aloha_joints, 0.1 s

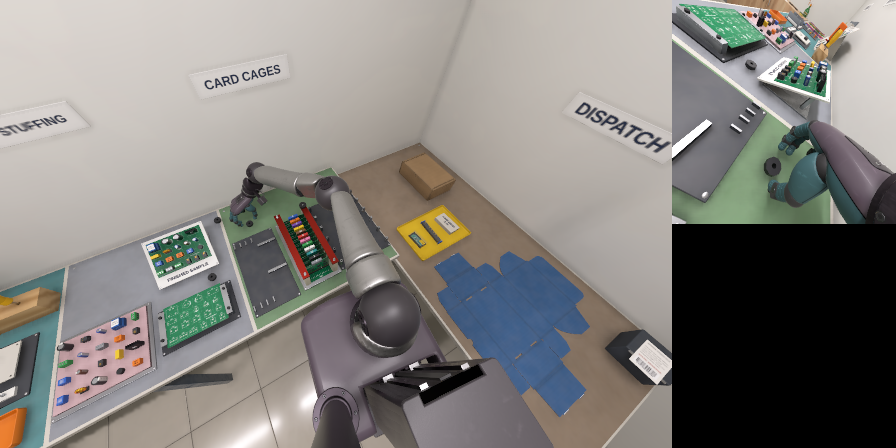R joints 1 94 69 39 -38 61 -78, 649 299 30, 0 -1 -100, -16 99 0, 46, tips 15 16 124, 23 77 125, 6 78 125, -10 41 66, -21 39 60. Torso joints 807. Base. Camera 10 130 824, 52 -19 -84, -34 -94 0
[0.022, 1.649, 1.202, 0.673, -0.667, 1.063, -1.370, 0.48, 0.015, 0.016, 0.124, 0.023, 0.077, 0.125, 0.006, 0.078, 0.125, -0.010, 0.041, 0.066, -0.021, 0.039, 0.060, 0.807, 0.000, 0.000, 0.000]

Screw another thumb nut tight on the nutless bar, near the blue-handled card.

[0.016, 1.681, 1.196, 0.655, -0.667, 1.048, -1.394, 0.41, 0.015, 0.021, 0.124, 0.023, 0.071, 0.125, 0.006, 0.072, 0.125, -0.010, 0.041, 0.065, -0.021, 0.040, 0.060, 0.807, 0.000, 0.000, 0.000]
